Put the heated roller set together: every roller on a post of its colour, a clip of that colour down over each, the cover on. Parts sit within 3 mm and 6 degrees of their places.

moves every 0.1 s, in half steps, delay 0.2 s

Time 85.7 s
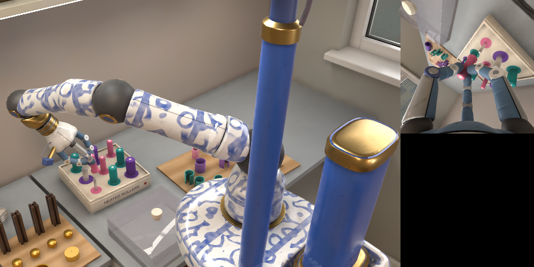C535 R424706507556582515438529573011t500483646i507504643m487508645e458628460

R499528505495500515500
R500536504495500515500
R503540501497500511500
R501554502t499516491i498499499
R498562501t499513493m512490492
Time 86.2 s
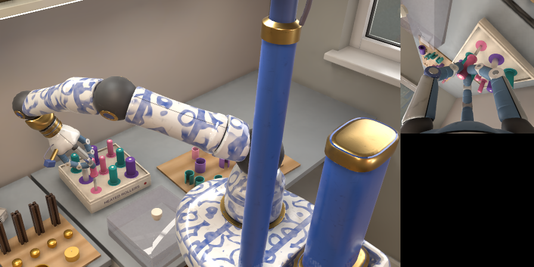C535 R424712508549586513436526572011t500483646i507504643m487508645e458626460

R498556501t500504498i499500500m503495498
R500538500t500499500i501500500m499500500
R500520500t500498500i501501500
Rt500498500i502501500m498500500
Rt500498500i503502500m498501500
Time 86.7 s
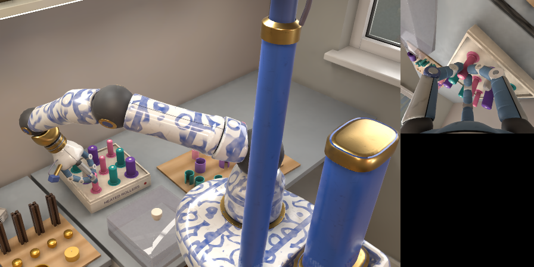C535 R424725508548587512436525572014t500481646i508504643m486510645e456633461

Rt500495500i508504501m495503500
Rt500494500i510506502m493504501
Ri510506503m494503501
R501494502i508504502m497501501
R503474501i505503502
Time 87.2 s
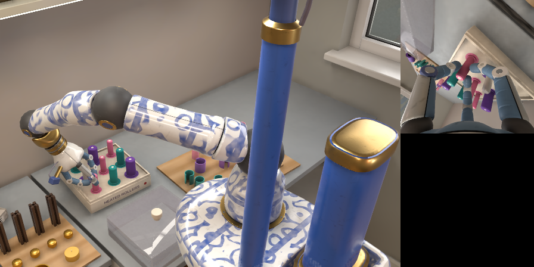C535 R424726508548587512436525572025t500476646i514508644m481512645e456633461

R504452500498500501500t500497501i505503501m497501501
R507438500i504503501e512460488
R518436503498498501500
R548452507497494502500t500499500
R584472513492490507500m499501500
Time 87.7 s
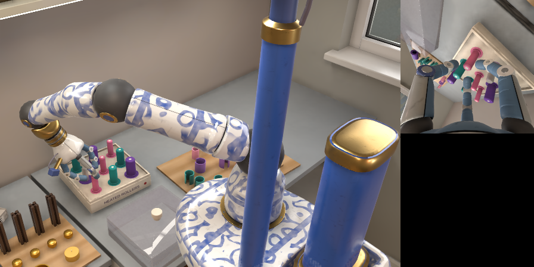C535 R425715508547588512435525572039t500472647i524514647m476514647e459624459

R612494517488482512500
R627506518483476515500
R632516520484472516500
R631520521484472516500
R631522521485470518500
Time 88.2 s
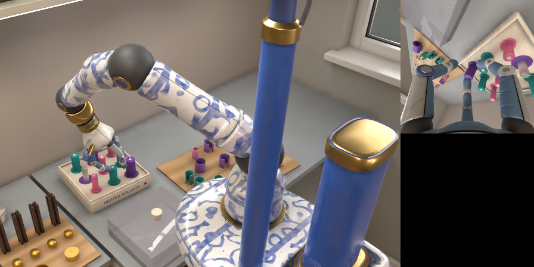C535 R451712512536593509423524559041t500471647i525515647m475515647e474599460

R630524519485470518500
R628524520488472519500
R629524522490472518500
R631524521491470519500
R628524520491470519500
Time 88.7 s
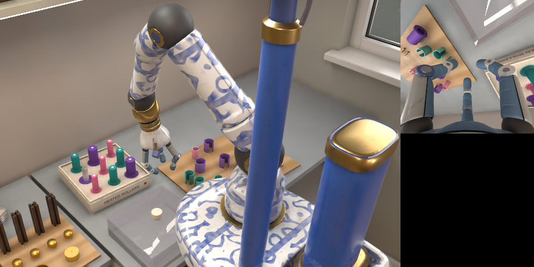C535 R485718518517598505407515533041t500471647i525515647m475515647e495586477

R624526522494472517500
R617528522496478514500
R591528516498486508500
R560528511498494504500
R528518504
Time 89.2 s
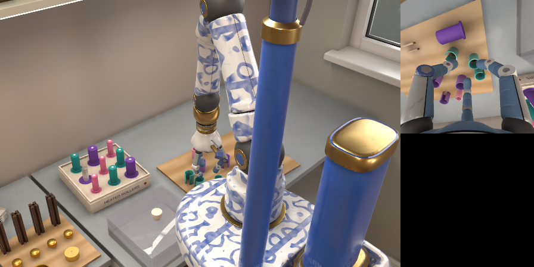C535 R514725523502600501401501511041t500471647i525515647m475515647e518584494

R510506501
hold
hold
R498518501
R497534499t500503500i497498500m503498500
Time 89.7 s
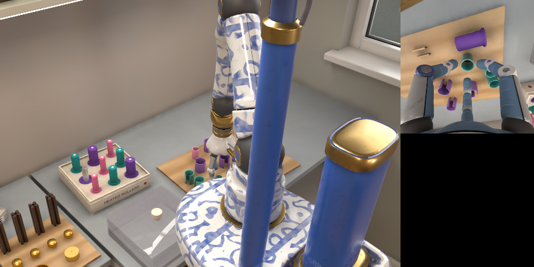C535 R522728524500600500400500508041t500471647i525515647m475515647e525587501

R497536499t500505500i495497500m505497500
R500526500502500499500t500505500
R502514499t500505500i495497500m505497500
R500504500t500505500i496497500m505497500
Rt500505499i494496498m506496498
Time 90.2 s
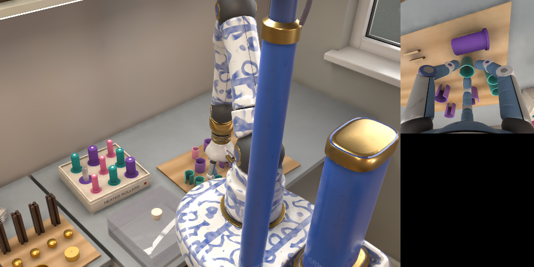C535 R521736524500600500400500508032t500476647i520512647m479512647e524592507

Rt500510495i487492493m513492493
R500496500t500515493i481489489m519489489
R497476499t500513493i483491490m517490490
R493454500498502501500t500515493i482490490m518489490
R477440500i482490490m519489489
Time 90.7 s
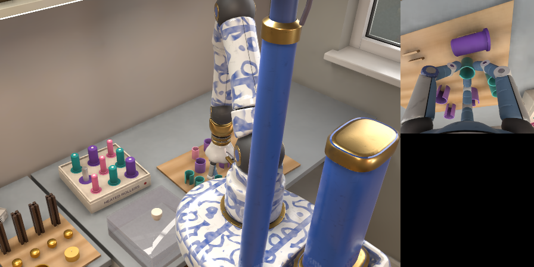C535 R521735524500600500400500508025t500479646i518510646m482511646e524591505

R455436503
R427438506e457470435
R405448507
R387460509
R381468510
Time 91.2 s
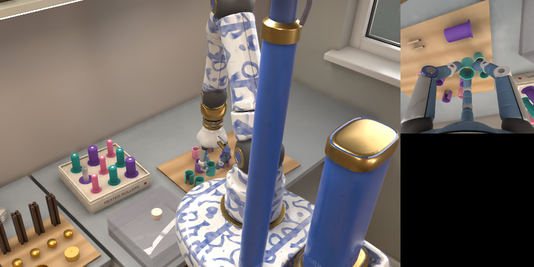C535 R512721525500600500400500509025t500479646i517510646m482511646e519583492

R376476510
R376484510
R374488511
R373490512
R372490511
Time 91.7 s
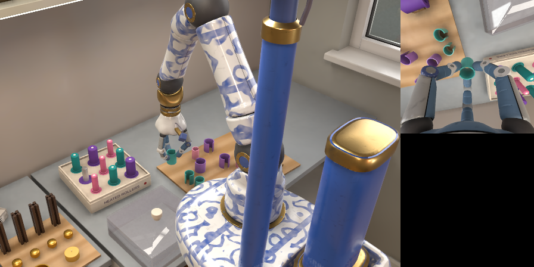C535 R480713527501600500400501509025t500479646i517510646m482511646e505584485

R375490509
R376490510i481490490m518488489
R374490511
R373490512
R373490512
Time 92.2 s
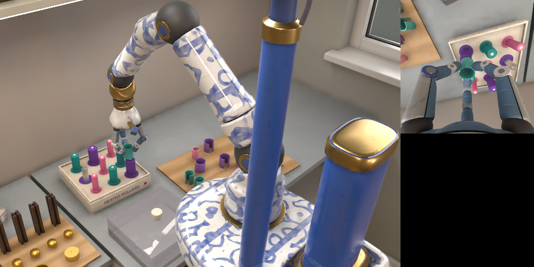C535 R446710529501600499400501509025t500479646i517510646m482511646e489593485

R377494512
R388498510
R413506510
R446514506
R473510505
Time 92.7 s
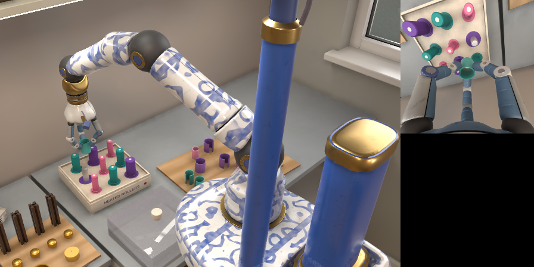C535 R411708532501600499400501509025t500479646i517510646m482510646e471616488

R492504502
hold
hold
hold
hold
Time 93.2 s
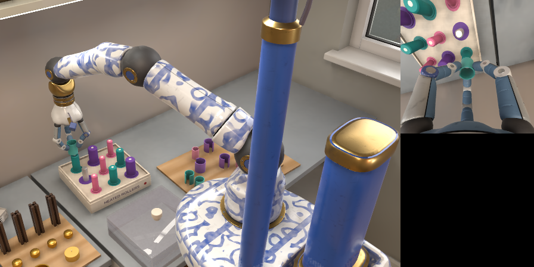C535 R406710532500600499400500509025t500479646i517510646m482510646e470620489

hold
R499498503502500499500
hold
hold
hold
R502526499
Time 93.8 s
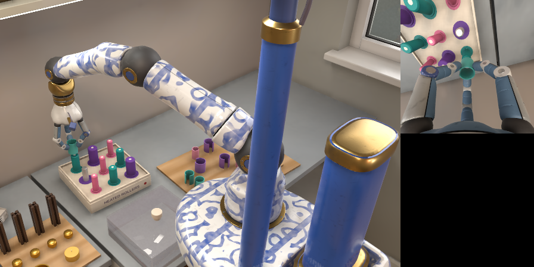C535 R406710533500600500400500509025t500479646i517510646m482510646e470621488

R503554501502500499500
R501572502
R500576500
R500564500
R500546500
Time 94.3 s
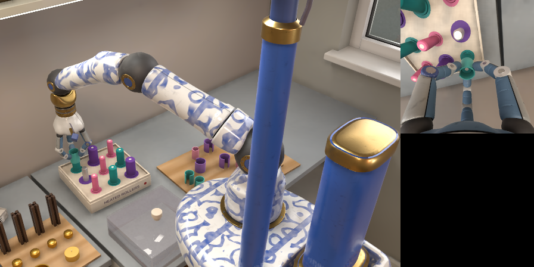C535 R406723533501600501400501509025t500479646i517510646m482510646e467627490

R500524500500500500500
Rt500512495i486493494m514491493
R500510500t500504498i495497498m505497498
R500506500t500499500i501500500m500500501e496504493
R500504500t500499500i501501500m499501500
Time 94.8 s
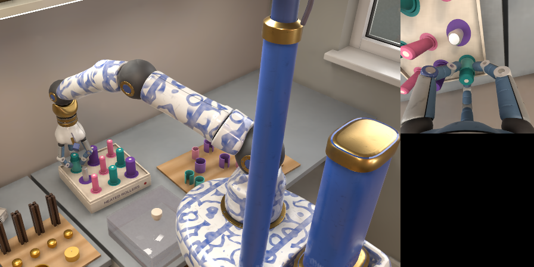C535 R406728533501600501400501509025t500479646i517510645m482510646e467630490

Rt500498500i501501500m499501500
R502502499t500498500i502501500m498501500
Rt500494500i506504500m495503500
Rt500493500i508504500m493504500
Rt500495501i506504501
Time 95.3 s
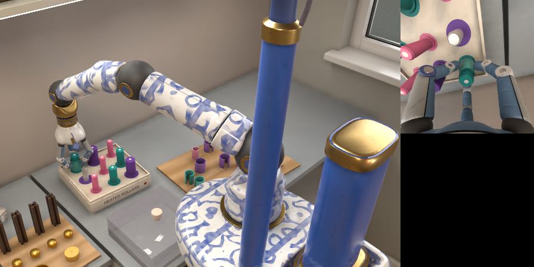C535 R406728533501600501400501509031t500476646i519511646m480511646e466630489

R501494502m497502501
R501474502i501501501
R507450500t500498500i502501500m498501500
R524438497498500501500i502501500
R545438494497502502500
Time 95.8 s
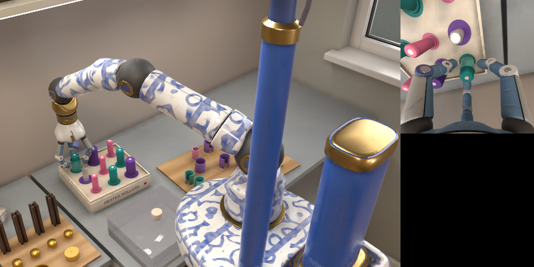C535 R407723533501600501400501509045t500469647i526515647m473515647e467626489

R576450490491504505500m499501500
R603462486484508509500
R623480483479510512500
R632494480476512514500
R637506480474512515500
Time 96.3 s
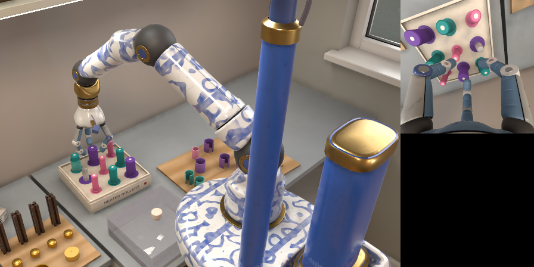C535 R428711530493599492401495514049t500468647i528516647m472516646e483603489

R638514482474512515500
R638520482472512516500
R635522481471512515500
R635522481470510513500
R636522483470510513500e577506548
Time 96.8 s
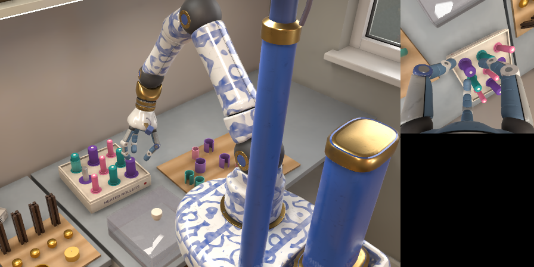C535 R463714524477593471405485528049t500468647i528516647m472516646e508592500

R634524484473510514500e574516547
R633524482472510512500
R635522481470510513500
R633522482472510512500
R632526483475508508500
